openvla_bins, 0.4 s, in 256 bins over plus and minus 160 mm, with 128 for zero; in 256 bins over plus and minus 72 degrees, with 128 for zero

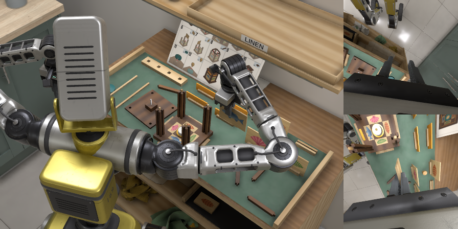R 191 -13 1414, 5 61 79, 64 -63 44, 3. L -371 -65 1470, 0 69 73, -93 -26 25, 42. Base. Camera 1235, 0 -69 -73

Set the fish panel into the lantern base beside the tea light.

42 106 120 125 124 131 1 128 128 128 128 128 128 97 128 128 128
